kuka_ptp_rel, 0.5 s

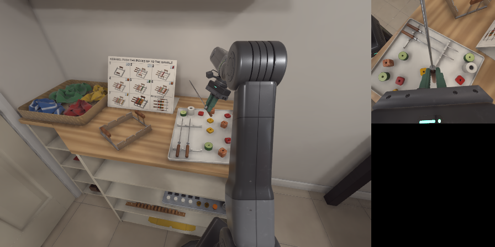R joints -40 43 53 25 98 60, 465 384 243, -44 17 -88, 34 94 2, 13. Torso joints 380. Base. Head 40 39. Camera -102 57 673, 60 49 -63, 64 -77 0

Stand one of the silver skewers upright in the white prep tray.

PTP_REL {A1 9.23, A2 -2.63, A3 7.56, A4 24.06, A5 -14.17, A6 18.07}
GRIP(0.4)
